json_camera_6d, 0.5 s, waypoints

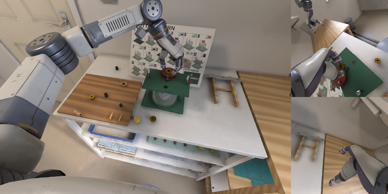R 503 -45 429, 0 63 77, 63 -60 49, 96, tips 15 -13 123, 24 106 124, 6 106 125, -10 40 66, -21 39 60. L 99 -112 534, 0 63 77, -90 -34 28, 19, tips 14 -28 124, 23 -63 125, 6 -61 125, -11 -43 56, -22 -42 51. Base. Head 12 51. Camera 535, 0 -64 -77
{"right": {"position": [0.503, -0.045, 0.429], "rotation": [-0.776, -0.486, 0.401, 0.630, -0.602, 0.490], "gripper": 0.096, "thumb": [0.015, -0.013, 0.123], "index": [0.024, 0.106, 0.124], "middle": [0.006, 0.106, 0.125], "ring": [-0.010, 0.040, 0.066], "little": [-0.021, 0.039, 0.060]}, "left": {"position": [0.099, -0.112, 0.534], "rotation": [-0.439, 0.694, -0.571, -0.898, -0.340, 0.278], "gripper": 0.019, "thumb": [0.014, -0.028, 0.124], "index": [0.023, -0.063, 0.125], "middle": [0.006, -0.061, 0.125], "ring": [-0.011, -0.043, 0.056], "little": [-0.022, -0.042, 0.051]}, "base": [0.000, 0.000, 0.000], "head": [0.208, 0.882]}

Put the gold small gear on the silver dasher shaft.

{"right": {"position": [0.502, -0.045, 0.429], "rotation": [-0.776, -0.486, 0.401, 0.630, -0.602, 0.490], "gripper": 0.096, "thumb": [0.015, -0.012, 0.123], "index": [0.024, 0.105, 0.124], "middle": [0.006, 0.106, 0.125], "ring": [-0.010, 0.040, 0.065], "little": [-0.021, 0.039, 0.060]}, "left": {"position": [0.100, -0.087, 0.563], "rotation": [-0.415, 0.702, -0.579, -0.910, -0.321, 0.262], "gripper": 0.005, "thumb": [0.015, -0.041, 0.121], "index": [0.022, -0.057, 0.123], "middle": [0.006, -0.055, 0.123], "ring": [-0.011, -0.043, 0.056], "little": [-0.022, -0.042, 0.051]}, "base": [0.000, 0.000, 0.000], "head": [0.208, 0.882]}
